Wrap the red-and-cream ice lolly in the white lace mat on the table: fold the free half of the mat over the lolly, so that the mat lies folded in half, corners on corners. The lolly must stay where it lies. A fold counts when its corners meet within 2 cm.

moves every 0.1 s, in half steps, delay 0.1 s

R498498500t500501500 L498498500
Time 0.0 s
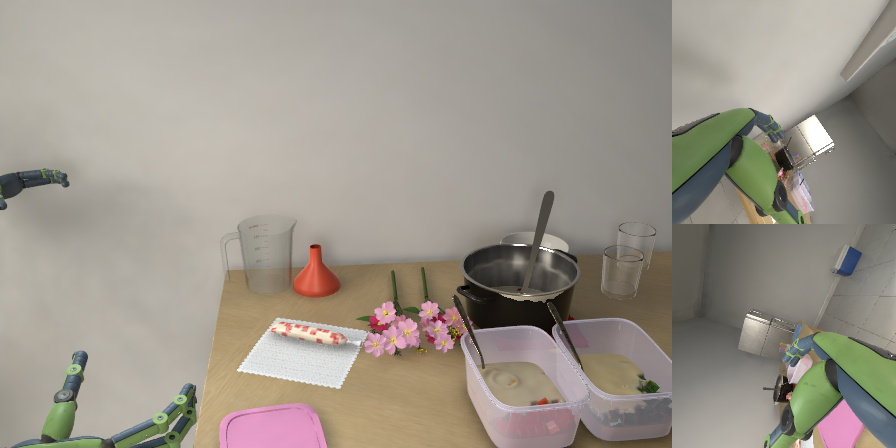C524 R442623423535483592593518468118t515472641i523610644m506610644e350556411 L351628590582493443443507418118t515527641i523390644m506390644e246567556

R501500508496498497500t500506502i500494500m500494500
R507502519491496494500t500511502i500488500m500488500
R514506539482492489500t500511504i500488500m500488500
R523508559474488485500t500512501i500488500m500488500
R526510573467486480500t500510500i500488500m500488500
R530512584463484478500t500505498i500488500m500488500
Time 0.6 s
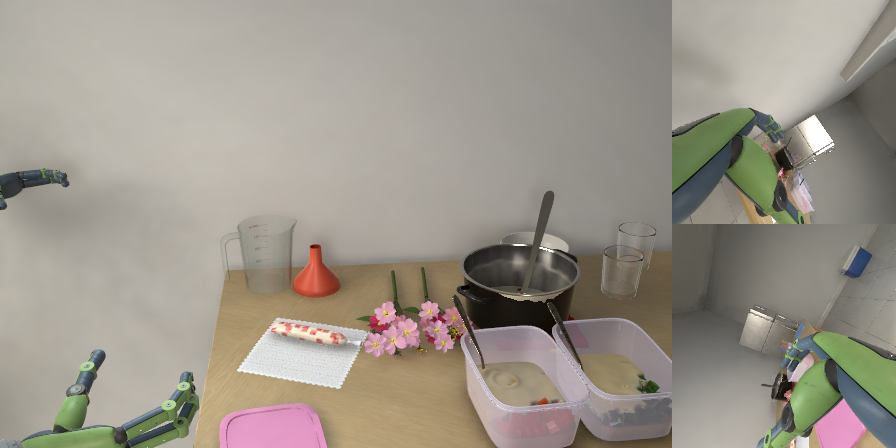C524 R444624430529491595595509472092t515488645i523594644m506595644e351556410 L351628590582493443443507418118t515527641i523390644m506390644e246567556

R532514588461484477500t500504499i500488500m500488500
R531516592459482477500t500506501i500488500m500488500
R531516590459482477500t500508499i500488500m500488500
R529518590460482475500t500508499i500488500m500488500
R529518590460484475500t500506500i500489500m500489500
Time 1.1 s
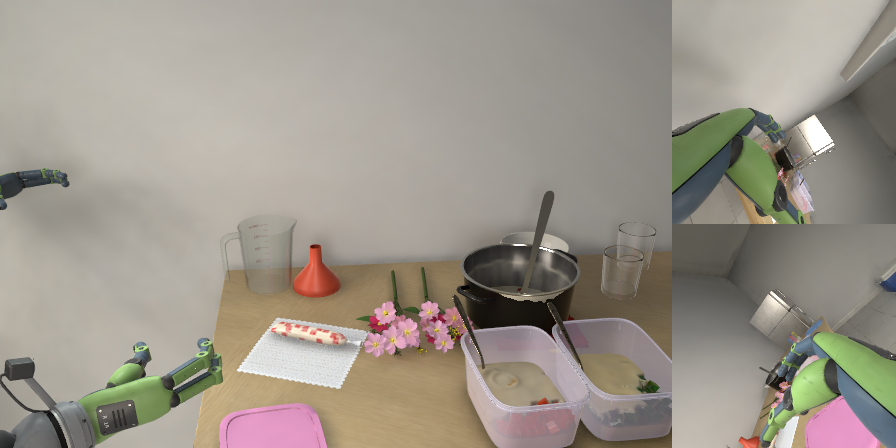C524 R450629449518514597598487484064t515496645i523575644m506575644e355557409 L351628590582493443443507418118t515527641i523390644m506390644e246567556

R529520590460484475500t500510501i500495500m500495500
R529520590459484477500t500512502i500497500m500496500
R528522588459482477500t500512501
R528522588459482477500t500502500i500497499
R526524587460482475500t500509501i499493498m500496499
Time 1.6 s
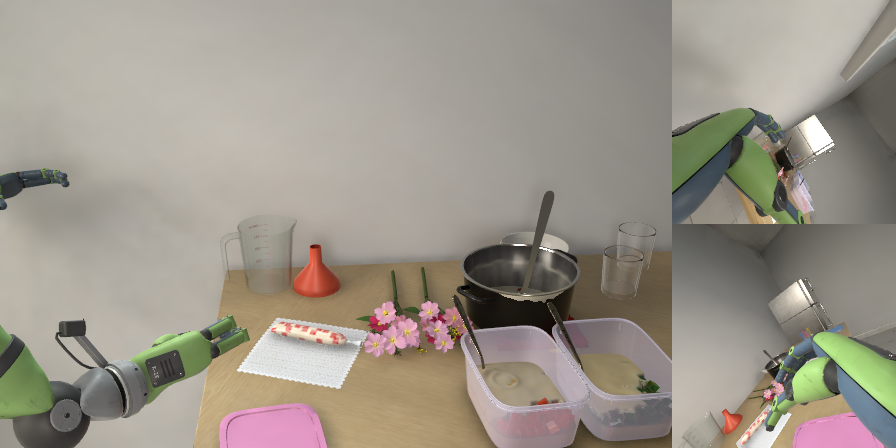C524 R456635467510539592595469503040t515511646i523566644m506566644e360559408 L351628590582493443443507418118t515527641i523390644m506390644e246567556

R526524587460484475500t500504500i500500501m500500499
R524526585462484475500t500506501i500498500m500499500
R524526585461484477500t500501500i501504501m500502501
R523528583459482477500i500502500
R523530581459482477500m500501500
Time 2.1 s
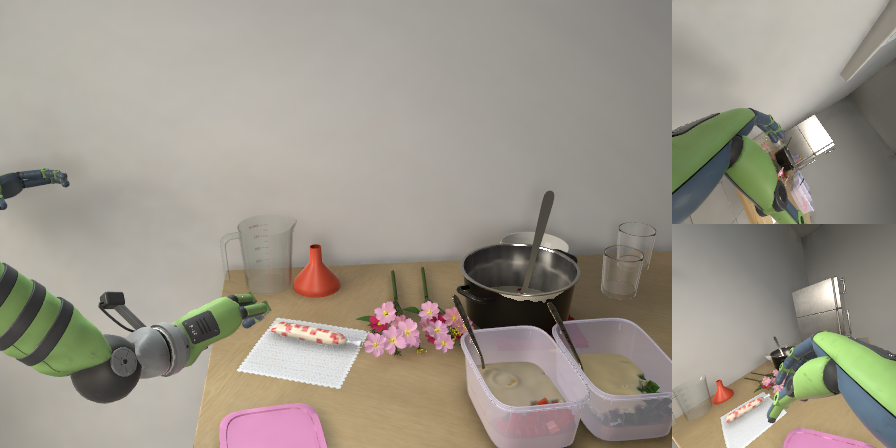C524 R461642484508561579587457525033t515517647i523564644m506565644e369561408 L351628590582493443443507418118t515527641i523390644m506390644e246567556

R521530581460482475500
R521532579460484475500
R519534578460484475500
R518534576460484475500
R516536572460482475500
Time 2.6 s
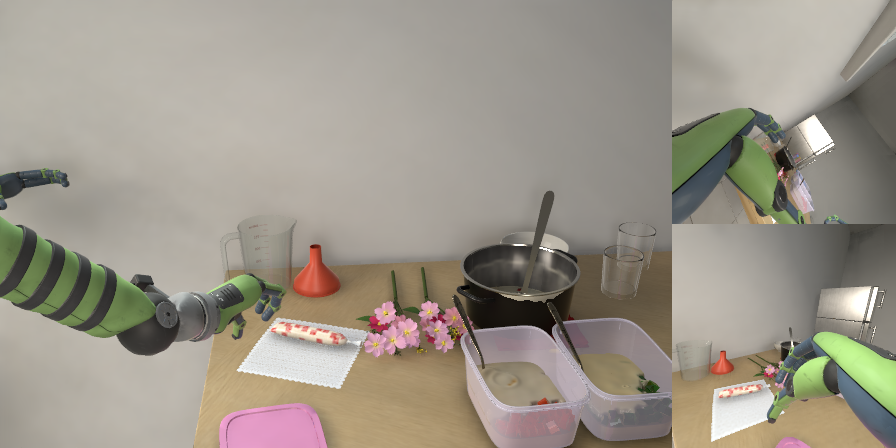C524 R466650499511580559575454548034t515516647i523565644m506566644e379565410 L351628590582493443443507418118t515527641i523390644m506390644e246567556

R517536570459482477500
R517538568459482477500
R516538563463484478500
R511536555467486478500e542518541
R508532546471486481500e530512550
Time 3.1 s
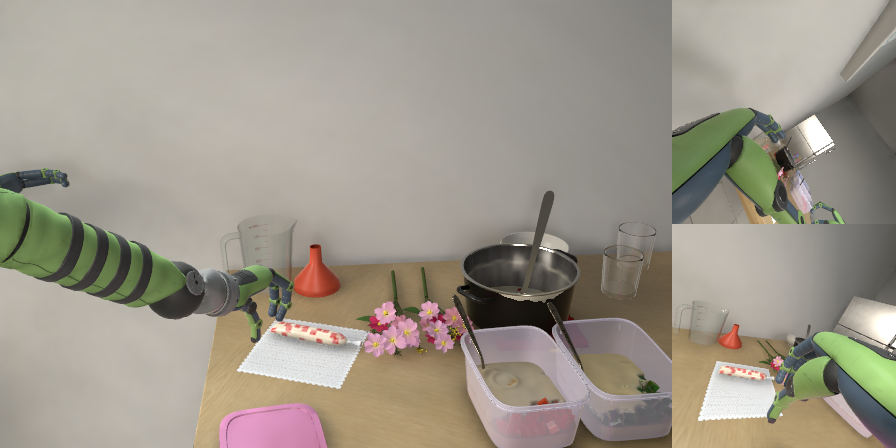C524 R470659513519591537561460569034t515516647i523565644m506566644e390569416 L351628590582493443443507418118t515527641i523390644m506390644e246567556

R508530540472488483500e519506558
R506528536474488484500e509500568
R506528536474488485500e501498577
R507528534474488484500e494496584
R508532536470488483500e490498594
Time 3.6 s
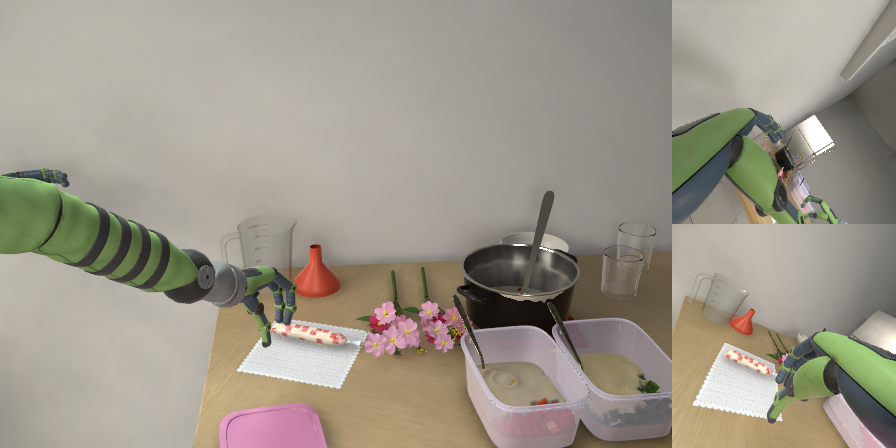C524 R472666520527594521550468580034t515516647i523565644m506566644e393570429 L351628590582493443443507418118t515527641i523390644m506390644e245567556

R506536537469488481500e485500603
R508540540465486480500e481504614
R506546539463484478500e475508626
R506548537463484478500e470514629
R504548535465484478500
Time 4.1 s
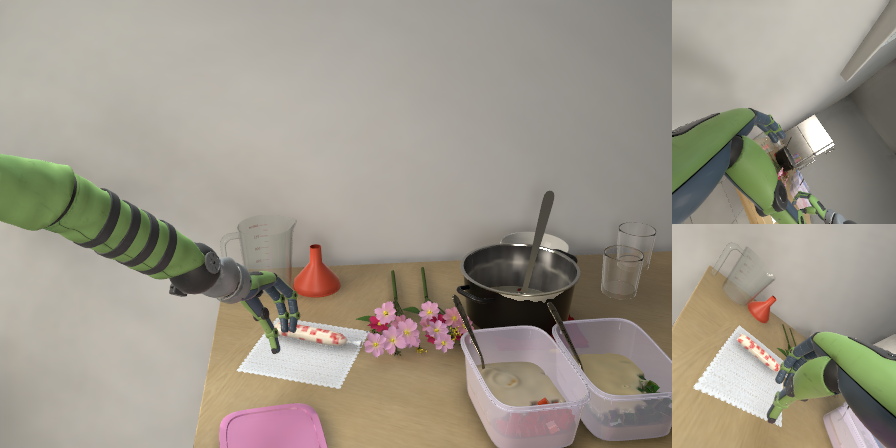C524 R475674527538592503538482591034t515516647i523565644m506566644e389571451 L351628590582493443443507418118t515527641i523390644m506390644e245567556

R505546529474490484500
R506544525
R504534515e487522565
R503518509e494514537
hold
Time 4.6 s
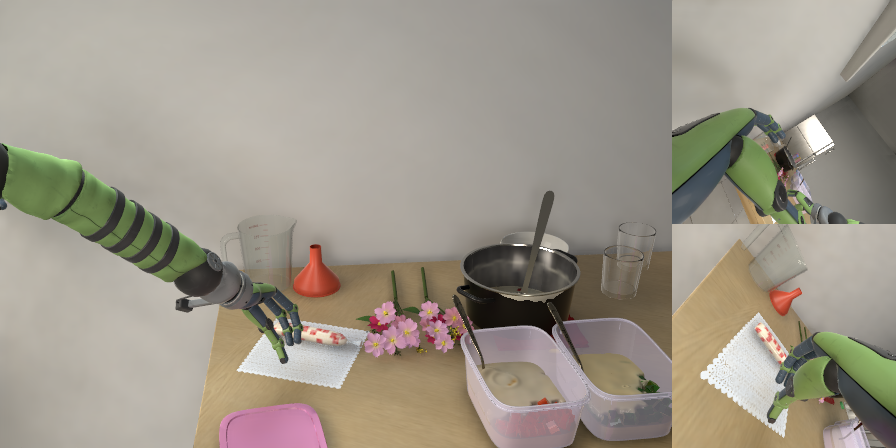C524 R476683532546588492531492595034t515516647i523565644m506566644e385575468 L351628590582493443443507418118t515527641i523390644m506390644e245567556

hold
hold
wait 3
R499498496
hold
hold
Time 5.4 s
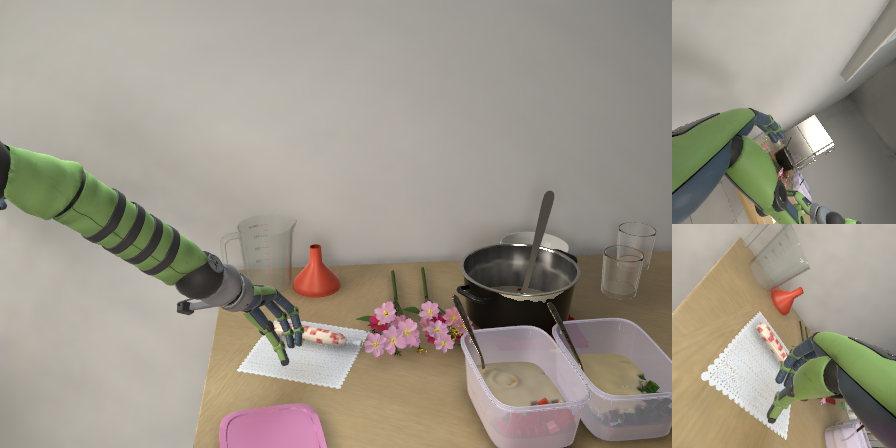C524 R476683532546588493531492595034t515516647i523565644m506566644e385575469 L351628590582493443443507418118t515527641i523390644m506390644e245567556

hold
R496508499
R496520499
R494534499e485520550
R496540499e481526564
R496540497e481528564
